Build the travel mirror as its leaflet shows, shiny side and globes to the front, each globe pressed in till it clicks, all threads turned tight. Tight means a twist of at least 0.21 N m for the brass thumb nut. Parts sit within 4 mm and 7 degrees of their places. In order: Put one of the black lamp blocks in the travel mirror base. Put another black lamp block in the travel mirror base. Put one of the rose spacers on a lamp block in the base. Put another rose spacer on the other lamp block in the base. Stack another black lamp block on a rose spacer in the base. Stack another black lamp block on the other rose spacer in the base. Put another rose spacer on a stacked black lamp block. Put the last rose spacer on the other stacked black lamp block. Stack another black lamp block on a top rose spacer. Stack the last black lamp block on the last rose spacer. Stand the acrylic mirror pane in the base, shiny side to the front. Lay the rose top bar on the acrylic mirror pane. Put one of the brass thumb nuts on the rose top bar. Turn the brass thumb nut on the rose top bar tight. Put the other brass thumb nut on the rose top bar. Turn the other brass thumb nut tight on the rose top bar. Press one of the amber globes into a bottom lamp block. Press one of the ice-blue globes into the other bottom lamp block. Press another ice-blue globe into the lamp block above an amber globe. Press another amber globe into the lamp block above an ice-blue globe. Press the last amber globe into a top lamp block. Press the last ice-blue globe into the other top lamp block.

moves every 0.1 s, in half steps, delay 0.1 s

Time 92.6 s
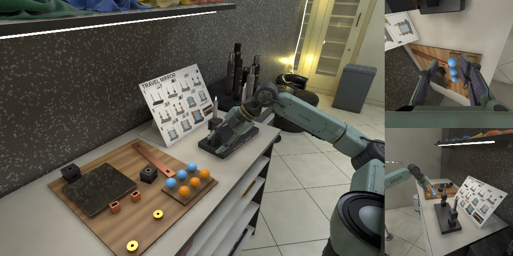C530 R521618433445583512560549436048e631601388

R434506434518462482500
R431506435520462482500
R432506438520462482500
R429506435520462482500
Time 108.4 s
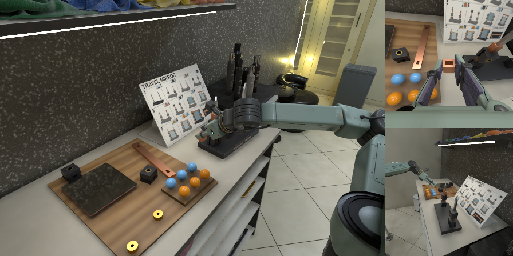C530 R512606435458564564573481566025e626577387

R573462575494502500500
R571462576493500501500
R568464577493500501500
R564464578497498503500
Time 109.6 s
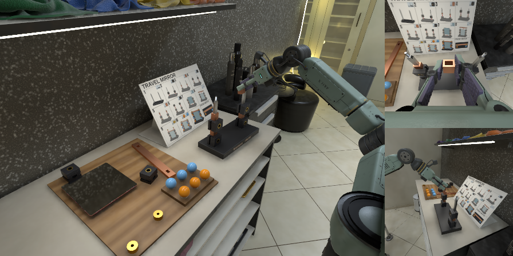C530 R554581488446563555570497572025e631586386

R547462592510498517500
R538478587509500515500
R527494578511500511500
R509512551508500507500
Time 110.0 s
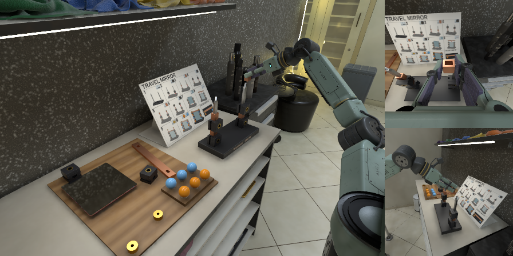C530 R564575507437553557567500574025e620586393

R498524525
R496518509
hold
hold
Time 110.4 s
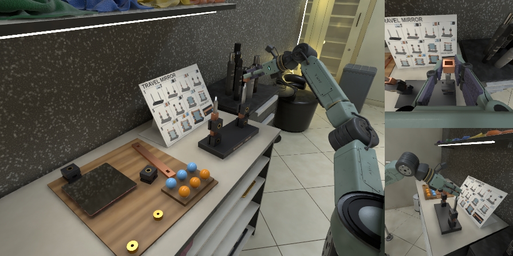C530 R564579512436550558568500574025e615588396

hold
hold
R496510500502500501500
R494520500
R498524499
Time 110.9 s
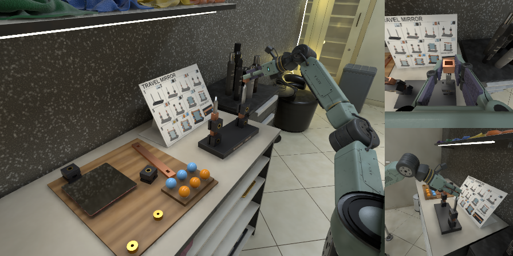C530 R563581512436550559568500574025e615589396

R501524498
R500524500
R500524500
R500526500
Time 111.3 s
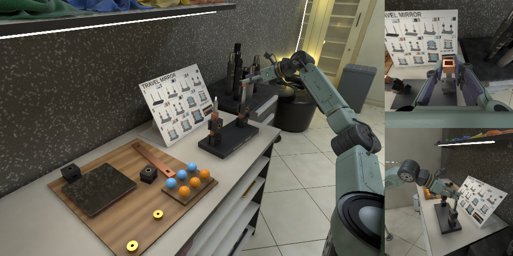C530 R563586512436549559568500574025e618593396

R500530500
R500544500
R500562500
R500564500
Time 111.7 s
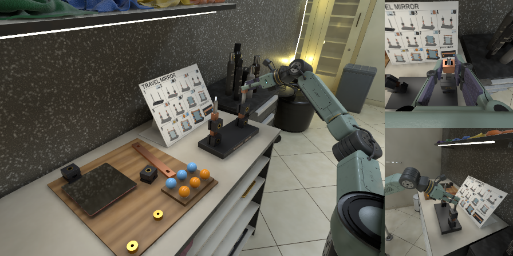C530 R563594512436549559568500574025e620598395

R500560500
R500544500
R500530500
R500514500
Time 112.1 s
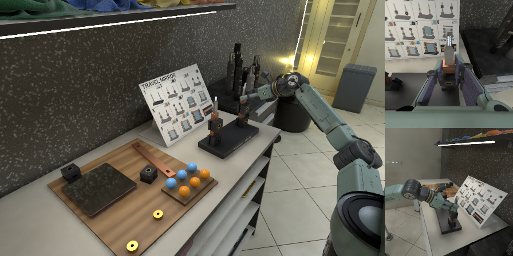C530 R563606512436549559568500574025e622606394

hold
hold
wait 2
R500502500500500500517
hold
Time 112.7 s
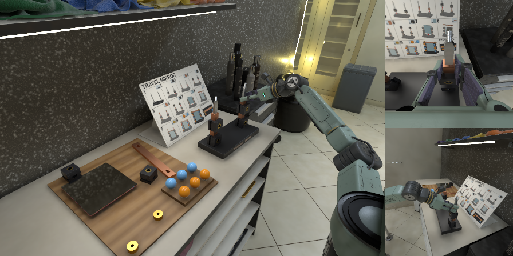C530 R563607512436549559568500574025e623607393

hold
hold
hold
hold
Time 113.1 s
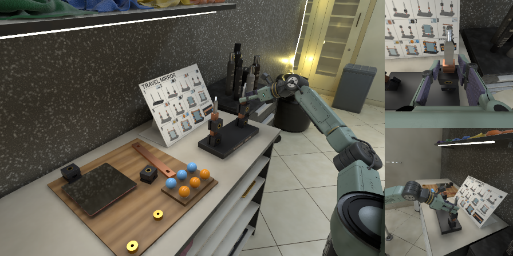C530 R563607512436549559568500574042e623607393

hold
hold
R514486486
R527470470500500500530
R534454447502496494500
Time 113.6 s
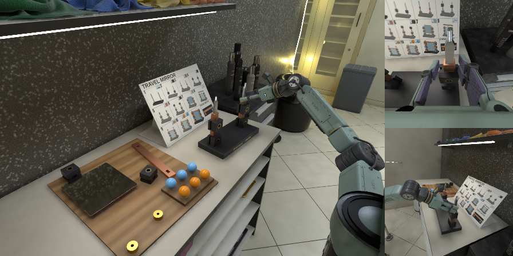C530 R565605510436549559568500574042e624607393

R525448428507488488500
R497458421511478479500
R468472418516472472500
R451484424516468470500
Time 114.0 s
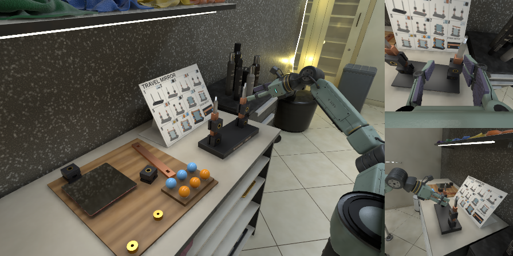C530 R567595495436553556559487580068e634604386

R445486424518466471500
R441488427518466471500
R440492430518468471500
R438494434518468473500
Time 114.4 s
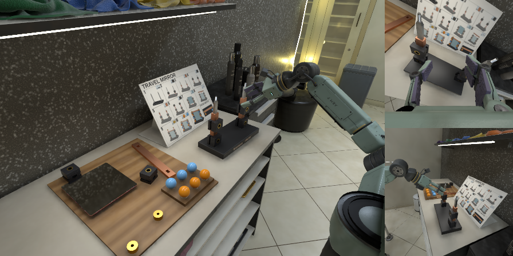C530 R555593479436560548533464588072e637600383

R438496436519466473500
R434498439519466475500
R432498438519466475500
R433500443519466475500
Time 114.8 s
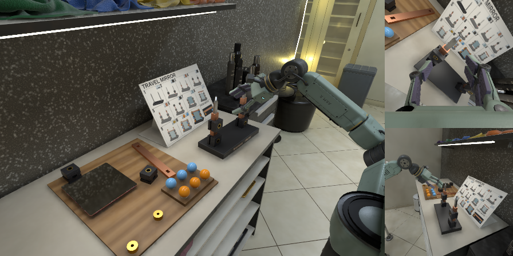C530 R541592465438566542502448585072e636596383

R429502445521466476500
R426504444522466477500
R425508446521466476500
R423508450521466476500
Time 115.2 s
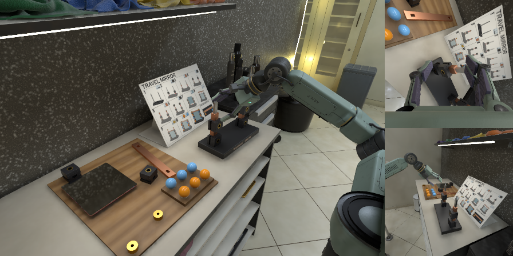C530 R526593452441571538471437572072e631591387

R419510450522466479500
R420510452523466479500
R419512454522466479500
R416516457521466480500
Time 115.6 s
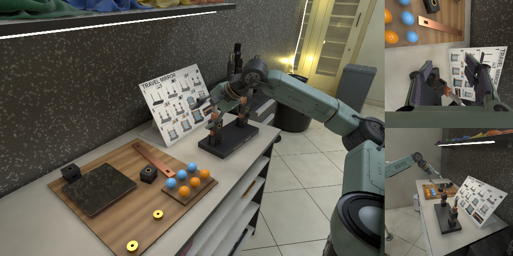C530 R508595441444575535443434550072e622585392

R413518460523466481500
R410518461523466481500
R408518461523466481500
R405522462525464482500
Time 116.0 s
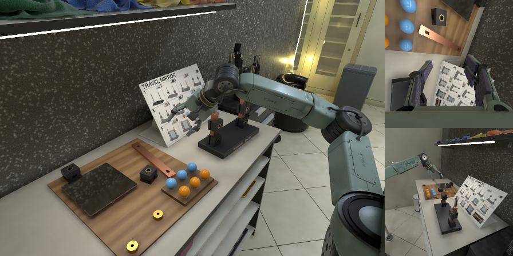C530 R488599433447578534424439521072e608580398

R404524465525466482500
R397526467525464480500
R389530466527462481500
R382534465527460481500
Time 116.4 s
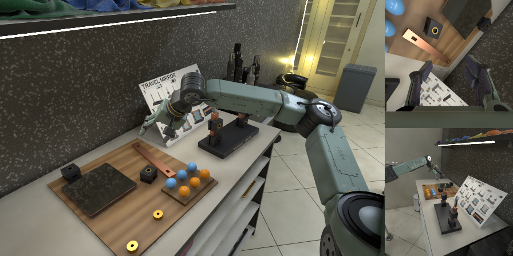C530 R466604425450579535414451487072e588576401

R383534470527462481500
R382534472528462483500
R381536473528464485500
R382540478528464485500
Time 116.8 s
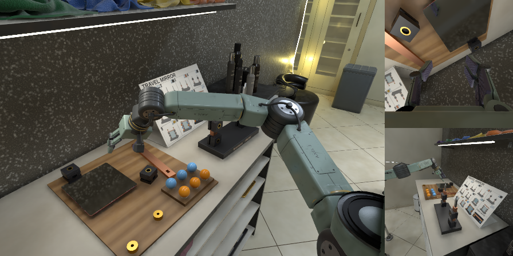C530 R439612418451579536417470453072e562575400

R382540482528464485500
R385542486525468486500
R385544490524470488500
R400550501519476490500
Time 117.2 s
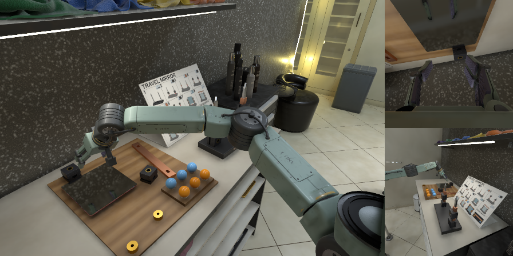C530 R414621414451578539430490430072e537579393

R421550509513484494500
R451542515507492499500
R474530515
R489516511501500503500
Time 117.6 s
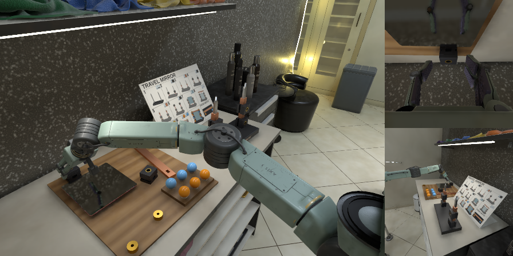C530 R398631416450577540438500422072e520587383

R496508505
hold
R499500502500500500500
hold
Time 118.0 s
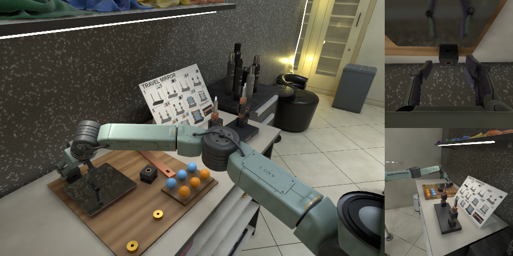C530 R397632417449576540438500422072e518588383

R500500500
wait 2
R493512506
R484524513
R478534517
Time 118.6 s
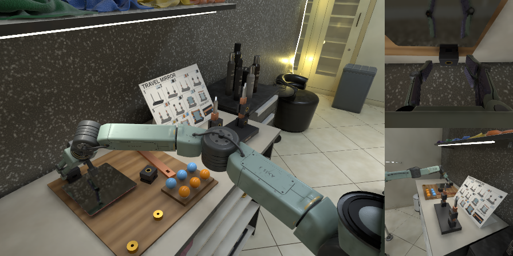C530 R397633417449576540438500422072e517589382

R478534517
R481526514
R485520511500500500465
R491512507
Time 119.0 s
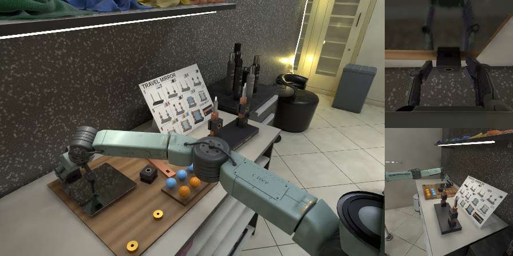C530 R392640421450577540438500422072e512594377

R497506503
hold
hold
hold
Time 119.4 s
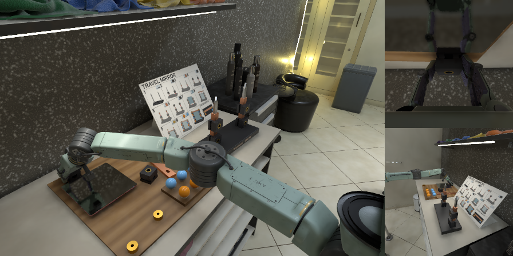C530 R391642422450577540438500422050e510596375

R500478500
R502452501
R515434506494508504500
R534432512486518507500
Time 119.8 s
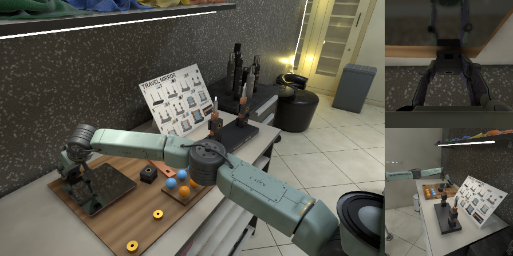C530 R391637422450577540438500422049e510593375

R549448518478524511500
R559464520475530514500
R565472522473534513500
R563476521473534513500
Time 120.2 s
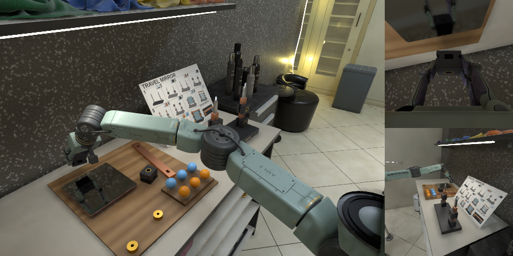C530 R401625425450578538425484435049e520586384

R566476523471534514500
R566474523472534515500
R566472524472534515500
R565474522472534515500e559498530
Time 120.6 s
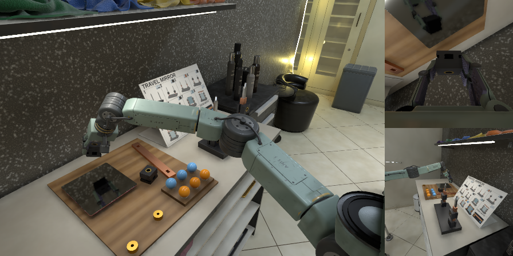C530 R415619430451580535415464461049e533583392

R566474523474536515500
R565474522475536514500
R564474524474534515500
R565474522474534515500
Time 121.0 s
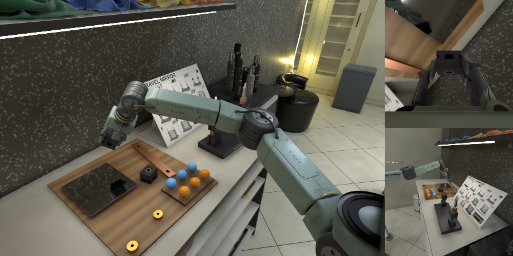C530 R430613435450581532414450493049e547581398

R567474525474536515500
R566472523474534515500
R566472523476534516500
R566472524477536514500
